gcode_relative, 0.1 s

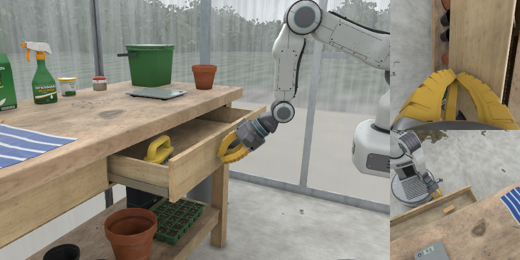R 540 185 28, 68 26 -68, 61 30 73, 1. Camera 144 1074 411, 47 -84 -28, -87 -49 1

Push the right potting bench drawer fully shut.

G91 G1 X22.4 Y-0.2 Z-1.0 A1.3 B-3.1 C-0.5 S0.6
